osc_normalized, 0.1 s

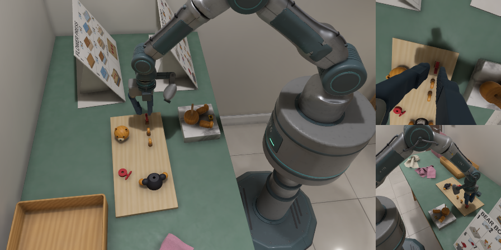R 638 -84 82, 0 -2 -100, -100 -6 0, 20. Base. Camera 585 723 970, -8 -63 -77, -100 6 5

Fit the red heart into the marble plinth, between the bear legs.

[0.000, -0.002, -0.004, -0.001, -0.004, 0.020, 0.55, 0.000, 0.000, 0.000]
